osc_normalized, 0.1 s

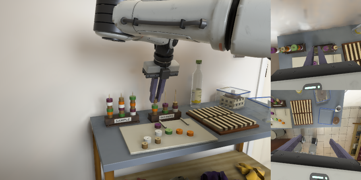R 421 -127 299, 0 0 -100, 0 -100 0, 128. L 597 294 97, 35 6 -94, 18 -98 1, 17. Base. Camera -153 477 343, 96 -13 -26, -14 -99 -1

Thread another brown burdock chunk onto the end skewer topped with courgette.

[0.000, 0.000, 0.000, 0.000, 0.000, 0.000, -1.00, -0.004, 0.004, -0.031, 0.003, 0.013, -0.001, 0.80, 0.000, 0.000, 0.000]
